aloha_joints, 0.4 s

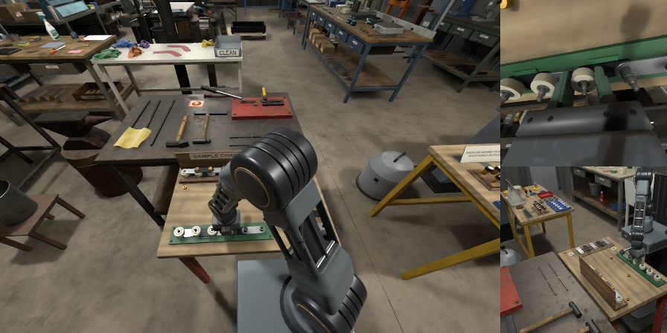R joints -43 28 130 0 23 43, 306 232 37, 0 -1 -100, 1 -100 1, 36. Torso joints 518. Base. Camera 18 163 724, 66 -3 -75, -5 -100 0
[-0.755, 0.486, 2.266, -0.004, 0.396, 0.747, 0.39, 0.518, 0.000, 0.000, 0.000]

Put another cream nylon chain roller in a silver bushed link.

[-0.756, 0.490, 2.266, -0.004, 0.392, 0.747, 0.50, 0.518, 0.000, 0.000, 0.000]
